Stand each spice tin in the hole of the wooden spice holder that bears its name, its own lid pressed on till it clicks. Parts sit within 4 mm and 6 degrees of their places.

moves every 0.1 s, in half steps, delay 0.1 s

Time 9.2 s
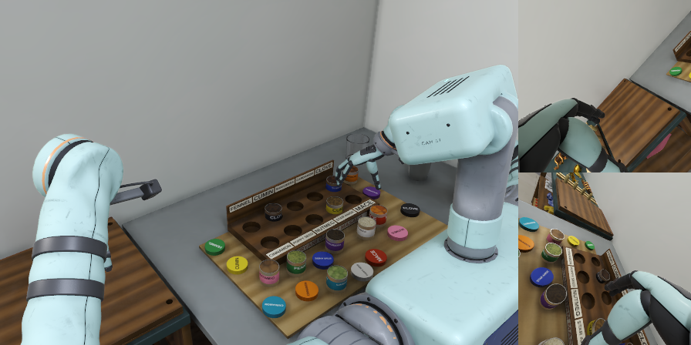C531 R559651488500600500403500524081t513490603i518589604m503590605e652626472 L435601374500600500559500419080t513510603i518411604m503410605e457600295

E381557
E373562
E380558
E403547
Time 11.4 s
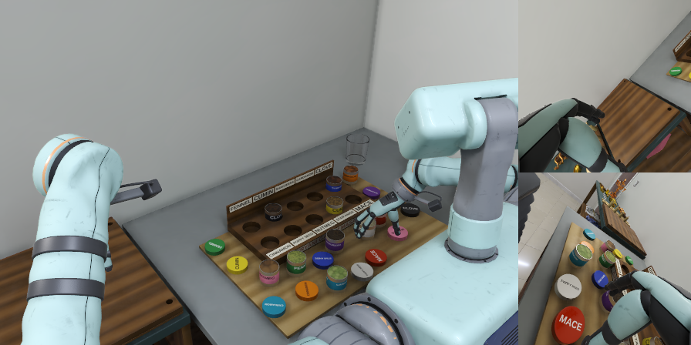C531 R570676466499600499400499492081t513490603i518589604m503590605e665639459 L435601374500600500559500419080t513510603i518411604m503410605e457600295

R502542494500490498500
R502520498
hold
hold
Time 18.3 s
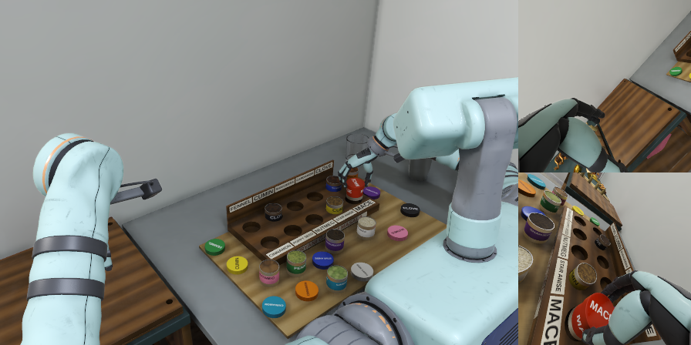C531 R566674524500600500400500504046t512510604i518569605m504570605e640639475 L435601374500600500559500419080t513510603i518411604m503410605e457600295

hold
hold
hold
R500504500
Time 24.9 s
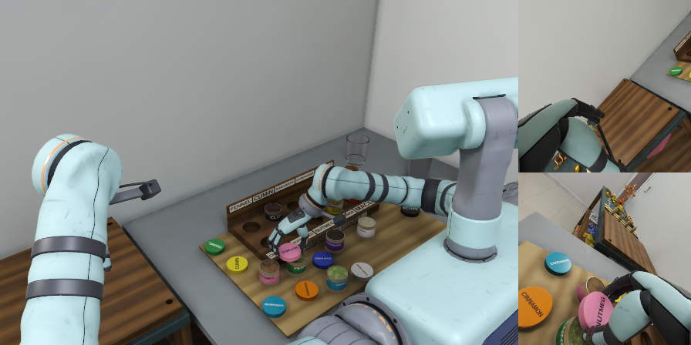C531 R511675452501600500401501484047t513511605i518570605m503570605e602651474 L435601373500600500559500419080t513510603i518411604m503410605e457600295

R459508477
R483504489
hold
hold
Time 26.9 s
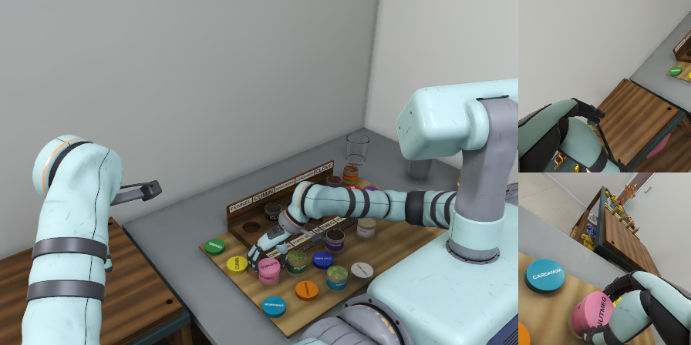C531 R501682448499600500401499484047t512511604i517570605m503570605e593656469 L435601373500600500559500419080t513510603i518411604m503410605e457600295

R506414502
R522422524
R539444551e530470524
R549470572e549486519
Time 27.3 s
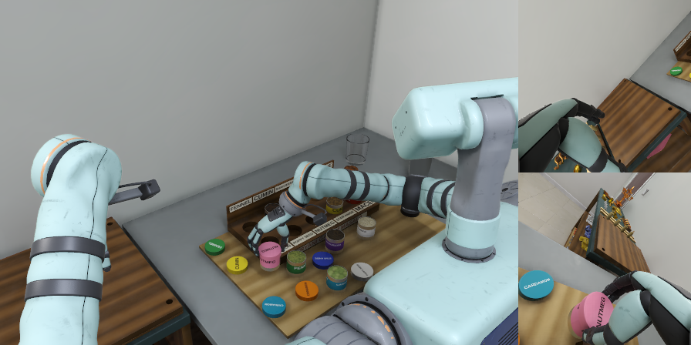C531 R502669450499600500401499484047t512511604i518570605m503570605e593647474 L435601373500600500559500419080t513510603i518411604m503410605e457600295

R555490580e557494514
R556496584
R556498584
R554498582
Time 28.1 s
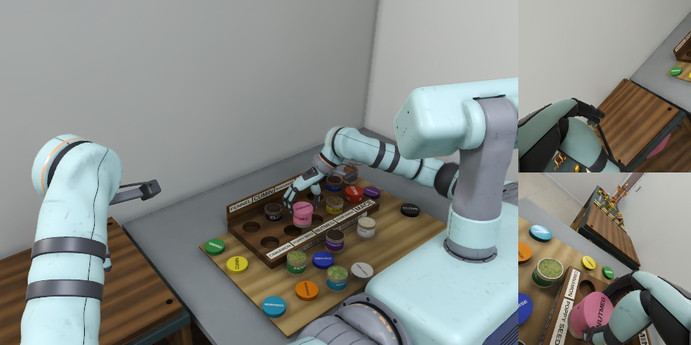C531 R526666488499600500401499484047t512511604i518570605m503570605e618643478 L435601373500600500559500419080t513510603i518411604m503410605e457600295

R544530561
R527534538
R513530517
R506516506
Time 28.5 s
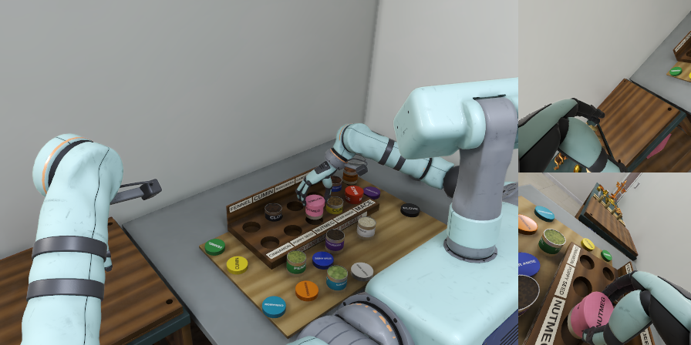C531 R534672499499600500401499484047t512511604i518570605m503570605e621645477 L435601374500600500559500419080t513510603i518411604m503410605e457600295

R502504500
R502498498500502500500
hold
hold
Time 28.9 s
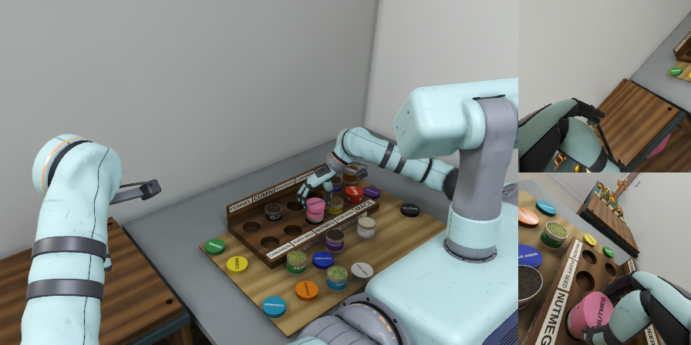C531 R534674500499600500401499484047t512511604i518570605m503570605e622646477 L435601373500600500559500419080t513510603i518411604m503410605e457600295

R500504500
R498510500500500498500
R500514500
R502514500
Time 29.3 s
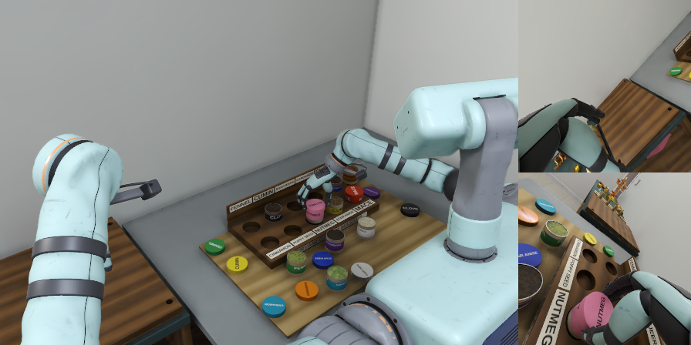C531 R534676500500600500401500484047t512511604i518570605m503570605e621647476 L435601374500600500559500419080t513510603i518411604m503410605e457600295

R502508500
hold
hold
R502508498
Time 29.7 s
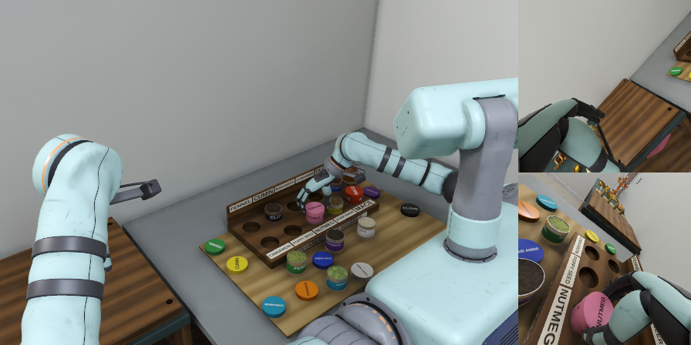C531 R534678501500600500401500484047t512511604i518570605m503570605e621648476 L435601374500600500559500419080t513510603i518411604m503410605e457600295

R502516498t502526494i500483498m500491498
R502512498t501509499i500494500m500497500
Rt500499500i500501500m500501500
Rt500499500
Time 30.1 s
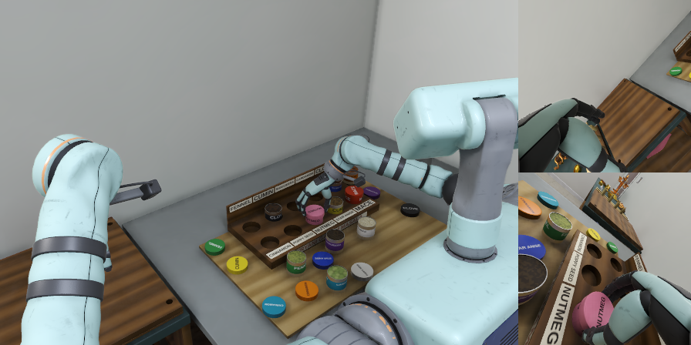C531 R534681501500600500401500484047t512510604i518570605m503570605e621649476 L435601373500600500559500419080t513510603i518411604m503410605e457600295

R502498500t500499500i500502500m500502500
R502496500t500499500i500502500m500503500
R502492498t500494500i500506500m500506500
R504478494500496500500t501491500i500507500m500507500
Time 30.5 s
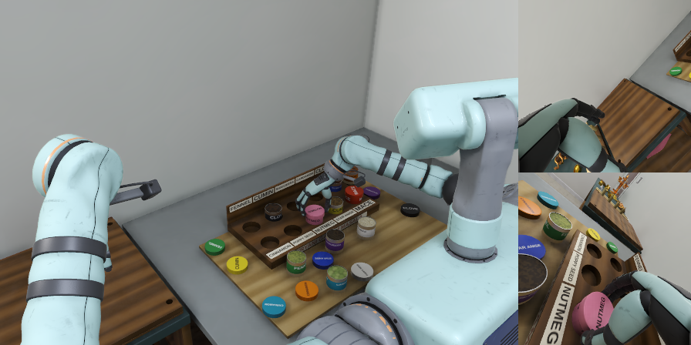C531 R534680501500600500401500484053t512508604i518573605m503572605e621649476 L435601374500600500559500419080t513510603i518411604m503410605e457600295

R507466486500494500500t501494500i500504500m500504500
R523466459500492500500t501498500i499500500m501500500
R539474431500488500500i500498500
R546486413500486500500t500501500m500499500
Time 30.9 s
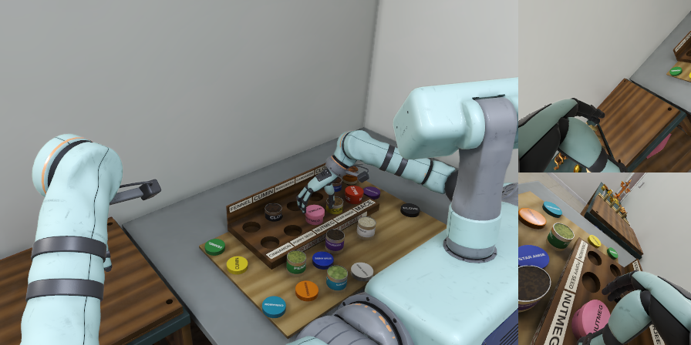C531 R536675496501600500402501480065t513501604i518578605m503578605e624647476 L435601374500600500559500419080t513510603i518411604m503410605e457600295

R549494407500486500500e555508482
R551498407498486500500
R551500407498486500500
R549508407498484500500
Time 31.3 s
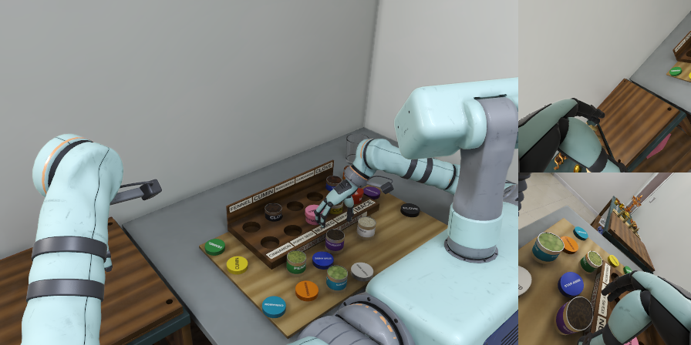C531 R547674474500600501405500469063t513501604i518577605m503577605e640647472 L435601373500600500559500419080t513510603i518411604m503410605e457600295

R546520411498484500500
R542536421498486500500e538526469
R537548434498488500500e531536464
R523548459498490498500
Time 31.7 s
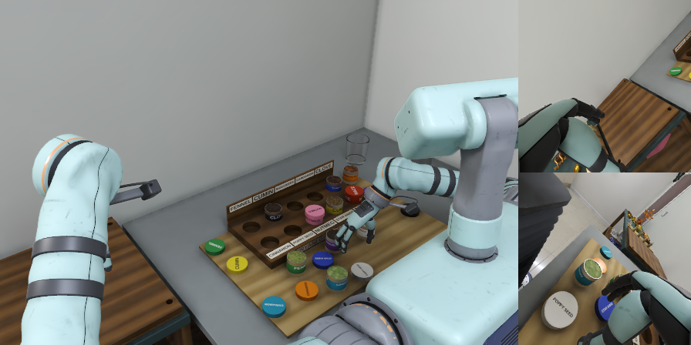C531 R556678458500600501408500460063t513502604i518577605m503577605e647649467 L435601373500600500559500419080t513510603i518411604m503410605e457600295

R511538481498494498500
R505520492498496500500
hold
hold
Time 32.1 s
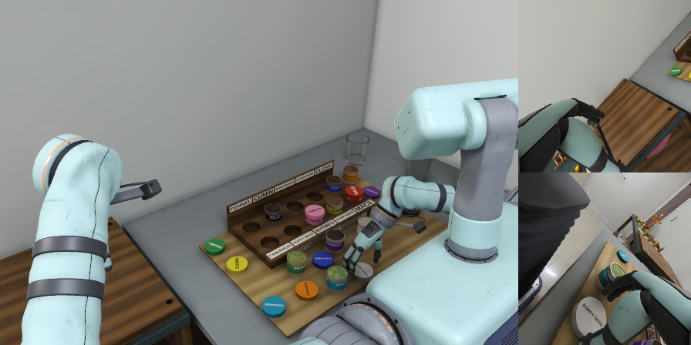C531 R559687452500600500411500455063t513502604i518577605m503577605e650654463 L435601374500600500559500419080t513510603i518411604m503410605e457600295

hold
R502512500t500505500i500495500m500495500
R500524500
R500520498t500505500i500495500m500495500
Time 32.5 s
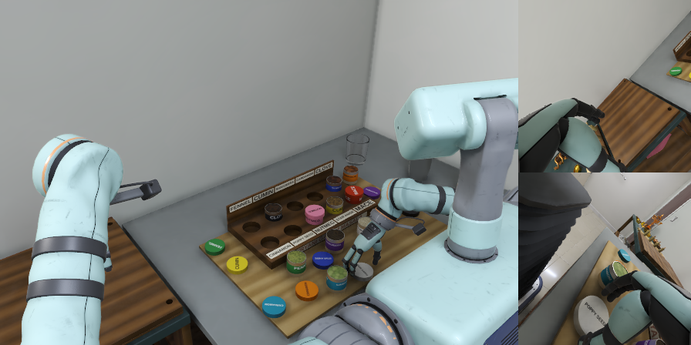C531 R559689452500600500411500455059t513504604i518574605m503575605e650655462 L435601373500600500559500419080t513510603i518411604m503410605e457600295

R502512498502500500500t500505500i500496500m500495500
Rm500499500
Rt501516498i500489499m500495499
Rt502528495i499482498m500492499
Rt502528495i499482498m500491499
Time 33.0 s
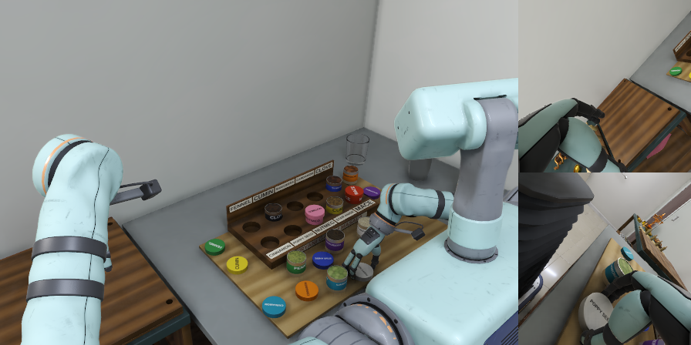C531 R559692452500600500411500455049t513509604i518570605m503570605e650657461 L435601373500600500559500419080t513510603i518411604m503410605e457600295

R502496500
R502482502500506500500t502530493i499479496m501490498
R503464508500514500500t502531492
R510448527500522502500t502535490i499475495m501486497
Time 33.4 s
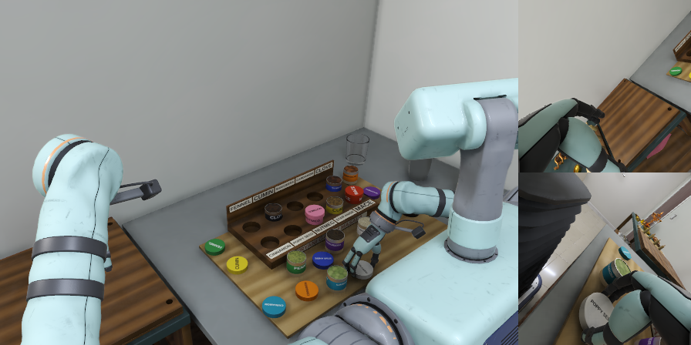C531 R559688453501600500408501460047t513510604i518569605m503570605e651655462 L435601374500600500559500419080t513510603i518411604m503410605e457600295

R515438545500530502500e521460509
R520446562500532500500e522460507
R523460576500534500500e524462504
R524474582500534500500e522470500
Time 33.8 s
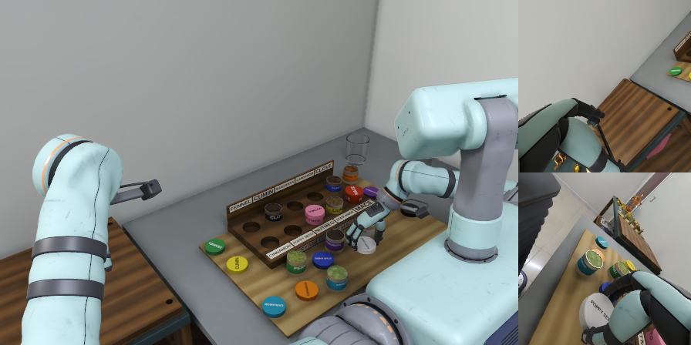C531 R562678464500600500402500480047t512510605i518569605m503569605e655648463 L435601373500600500559500419080t513510603i518411604m503410605e457600295

R524484586500534500500e518480495
R524492582502532500500e512488495
R523498574502528500500
R518504555500522500500
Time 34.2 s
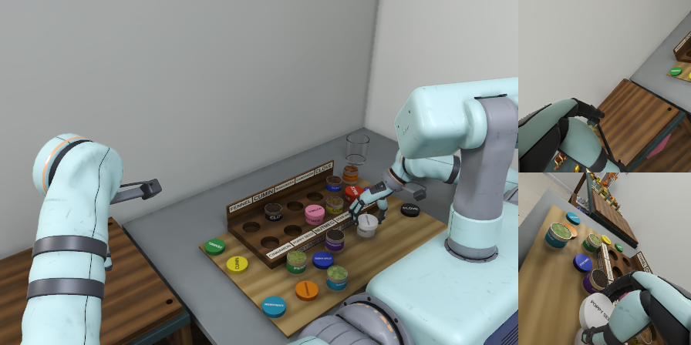C531 R568675485500600500400500507047t512510605i518569605m503569605e659642463 L435601374500600500559500419080t513510603i518411604m503410605e457600295

R512506535502516500500
R505506516
R502500502
hold
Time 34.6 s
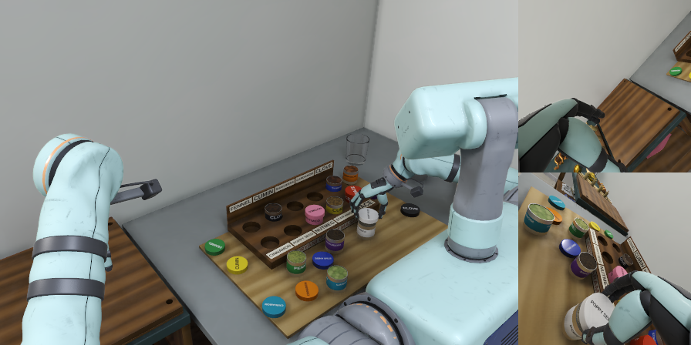C531 R569677490500600500401500514047t512510605i518569605m503569605e660643462 L435601374500600500559500419080t513510603i518411604m503410605e457600295

hold
R500508498
R500518496
R500522496t504535490
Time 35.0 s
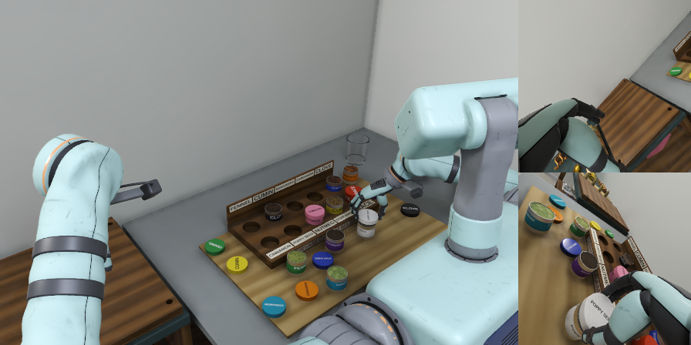C531 R569678490500600501401500514047t512510605i518569605m503569605e660643462 L435601374500600500559500419080t513510603i518411604m503410605e457600295

R502520498
R502520498
R500518498
R502518500
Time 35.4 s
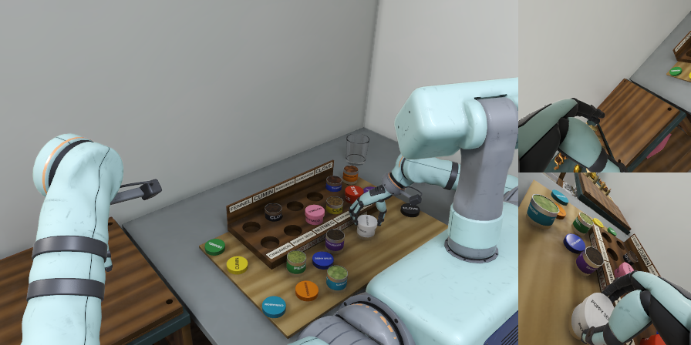C531 R569682489500600501401499514046t513510605i518569605m503569605e659646461 L435601373500600500559500419080t513510603i518411604m503410605e457600295

R502524500498500498500
hold
hold
R504520500498500500500
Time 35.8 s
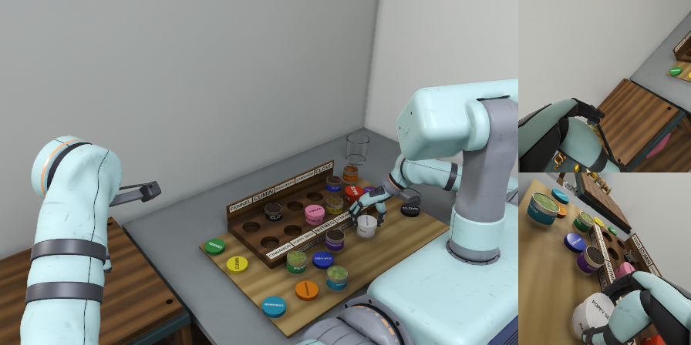C531 R569683489500600501401500514046t512509604i517568605m503568605e659647461 L435601373500600500559500419080t513510603i518411604m503410605e457600295

hold
R504516500
R502498500
R498474500498502500500
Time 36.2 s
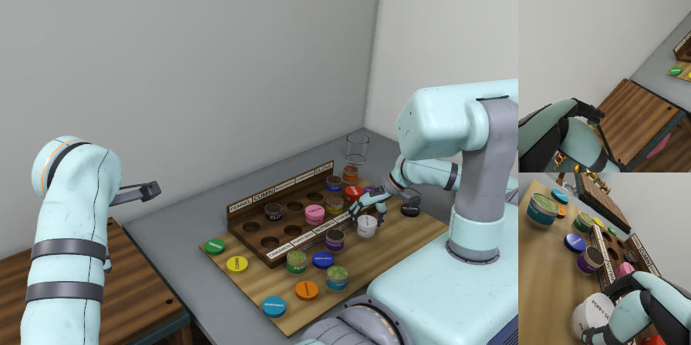C531 R569682489500600500401500514046t512509604i517568605m503569605e659646461 L435601373500600500559500419080t513510603i518411604m503410605e457600295

R478442500500504500500e482478525
R454418497
R430426493500504500500
R410444494
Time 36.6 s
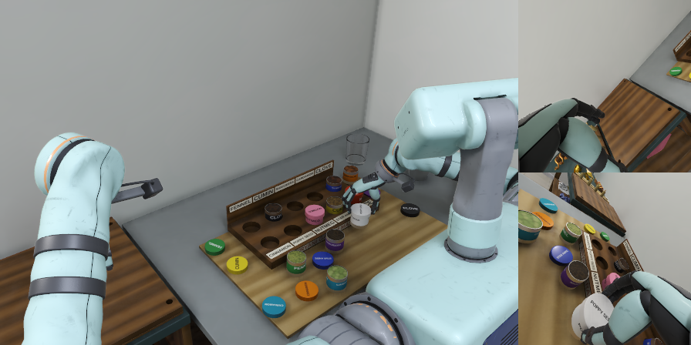C531 R559669489501600500401501517047t513509604i517568605m503569605e651641469 L435601374500600500559500419080t513510603i518411604m503410605e457600295

R400462495500504502500
R396478497500506502500
R394490497e390518524
R396498495502504502500
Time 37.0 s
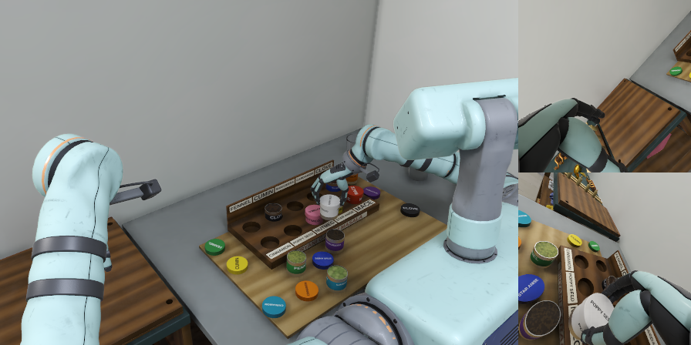C531 R536664489501600499402501520046t513509604i517568605m503569605e628642478 L435601374500600500559500419080t513510603i518411604m503410605e457600295

R406518494502506502500
R422538495
R454544497
R482540499502502502500t502536490
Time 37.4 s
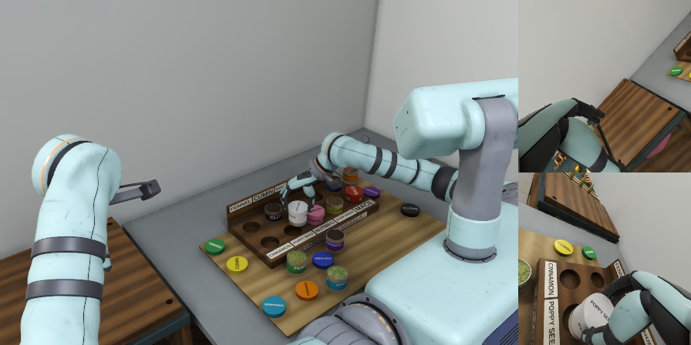C531 R519671488501600500403501523046t513509604i517568605m503569605e612646477 L435601373500600500559500419080t513510603i518411604m503410605e457600295

R498524500
R504506500
hold
hold
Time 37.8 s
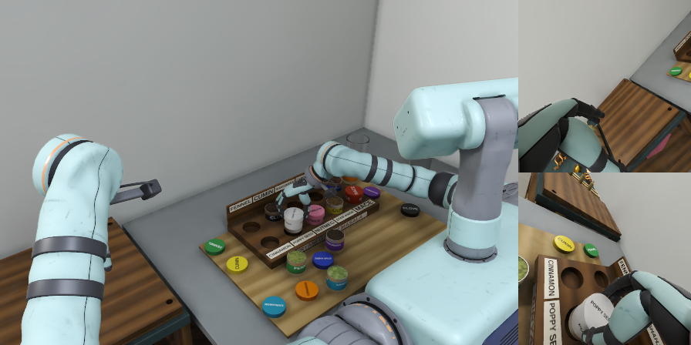C531 R518674488500600500403500523046t512510604i518568605m503569605e612648476 L435601373500600500559500419080t513510603i518411604m503410605e457600295

R500506500
R500512498
R502514498
R502514498498500500500
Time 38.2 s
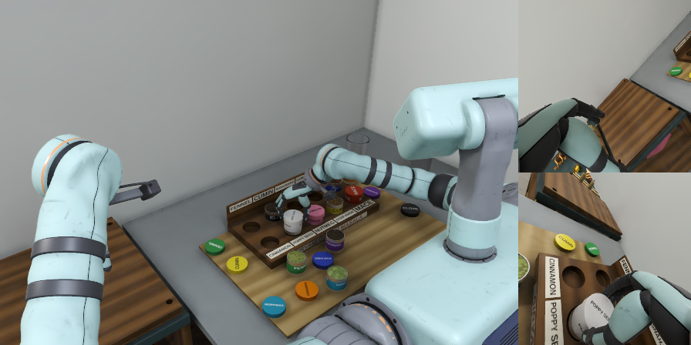C531 R518676488500600500403500523046t512510604i518568605m503569605e612649476 L435601373500600500559500419080t513510603i518411604m503410605e457600295

R502508498
hold
hold
hold
R502508500
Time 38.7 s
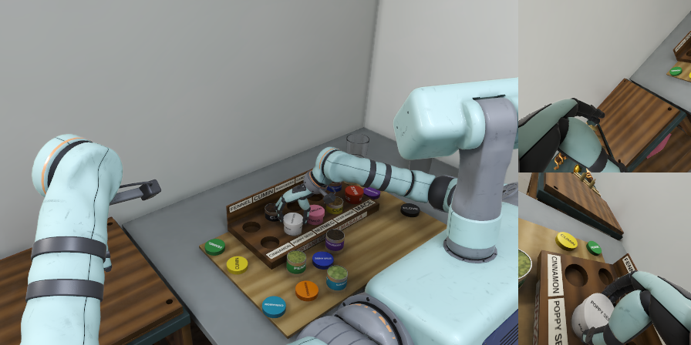C531 R518678488500600499403500523046t512510604i518568605m503569605e612650475 L435601373500600500559500419080t513510603i518411604m503410605e457600295

R502518500t502528494i500482497m501490498
R504514500t500510499i500494499m500497499
Rt500499500i500501500m500501500
Rt500499500i499501500m500501500
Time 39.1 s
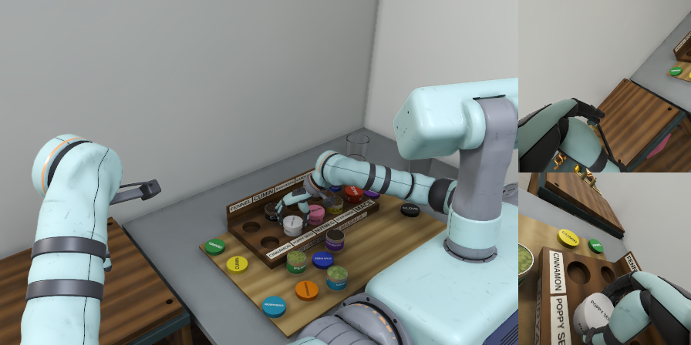C531 R518681488500600500403500523050t512508604i518570605m503570605e612652475 L435601373500600500559500419080t513510603i518411604m503410605e457600295

R502498498t500498500i499501500m500501500
Rt500498500i500502500m500502500
R502494498t501494500i500505500m500505500
R504480494t501492500i500508500m500509500
R505466484t501495500i500505500m500506500
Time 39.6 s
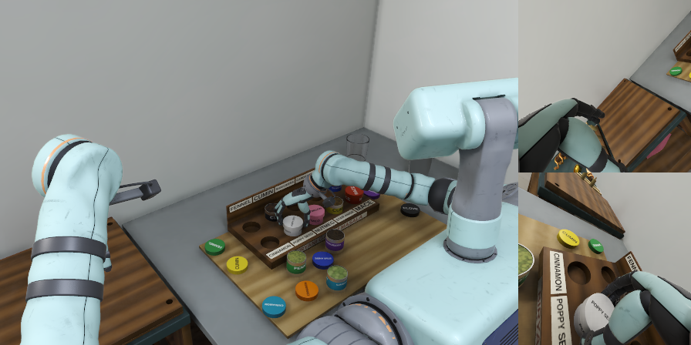C531 R517681488500600499403500523055t512505604i518573605m503573605e612652475 L435601374500600500559500419080t513510603i518411604m503410605e457600295

R507460456t500499500i500502500m500501500
R509460428t500501500i500499500e500494502
R510474410
R511490403t500501500
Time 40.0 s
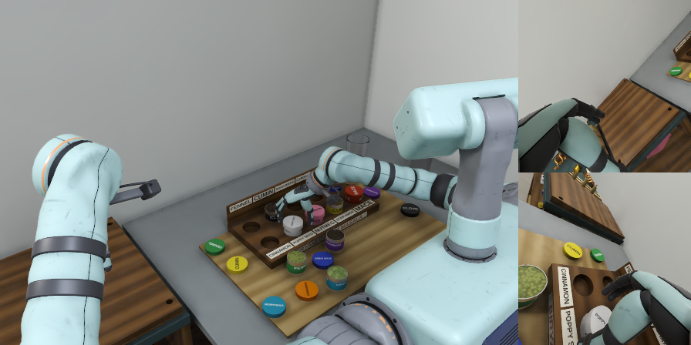C531 R519673479500600500403500523064t513501604i518577605m503577605e612649476 L435601373500600500559500419080t513510603i518411604m503410605e457600295

R513498401
R513502399
R511514403
R510526408
